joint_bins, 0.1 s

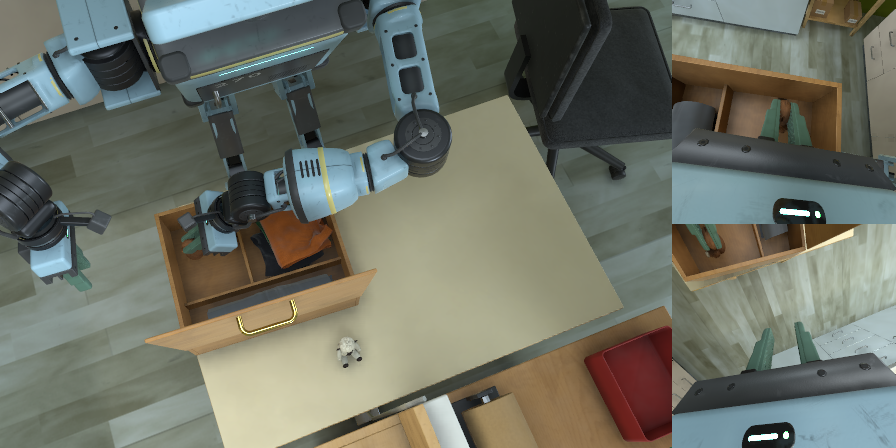R joints 118 80 -62 123 96 -103 -45, 415 -394 1081, 26 0 -96, 96 -4 26, 30. L joints 112 -4 -98 96 80 -42 6, 355 -240 903, -7 -66 -75, -99 11 -1, 12. Torso joints 403. Base. Camera 786 -108 2017, -32 13 -94, 34 94 1

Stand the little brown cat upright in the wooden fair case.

128 128 128 128 128 128 128 70 125 127 126 126 126 130 127 23 128 128 128 128
